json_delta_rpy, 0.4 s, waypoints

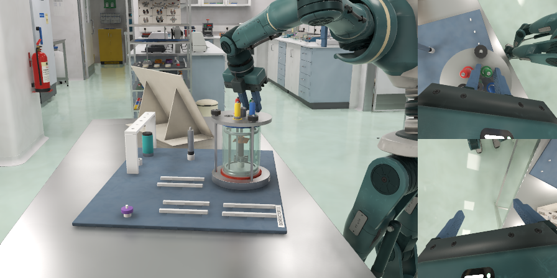R 407 -88 378, 0 0 -100, 0 100 0, 110. L 234 414 227, 18 -42 -89, -92 -40 0, 29. Base. Camera -744 1142 474, 83 -49 -27, -51 -86 0

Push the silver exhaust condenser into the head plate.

{"right": {"position": {"x": 0.0, "y": 0.0, "z": -0.1}}, "left": {"position": {"x": -0.8, "y": 0.4, "z": 13.6}}, "base": {"forward": -0.2, "left": 0.3, "turn_left": 0.0}}
